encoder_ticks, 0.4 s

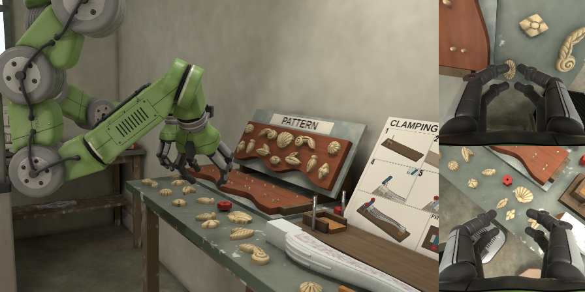R joints 25 -40 32 137 88 -141 95, 337 -175 140, 43 36 -83, 65 -76 0, 50, tips 18 -33 147, 18 32 147, -18 32 147, -18 -32 147. L joints 18 -15 65 56 51 -135 41, 474 327 44, 0 0 -100, -99 -15 0, 11, tips 18 16 145, 18 -12 144, -18 -12 144, -18 12 144. Torso joints 750. Base. Camera -114 -1001 371, 49 85 -17, 87 -50 2
2335,1588,2412,3605,3044,445,3134,50,18,-33,147,18,32,147,-18,32,147,-18,-32,147,2256,1882,2790,2683,2625,510,2512,11,18,16,145,18,-12,144,-18,-12,144,-18,12,144,750,0,0,2048

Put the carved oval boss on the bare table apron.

2335,1588,2413,3605,3044,445,3134,49,18,-33,147,18,32,147,-18,32,147,-18,-32,147,2256,1872,2790,2691,2622,514,2508,39,18,30,147,18,-30,146,-18,-30,146,-18,30,146,750,0,0,2048
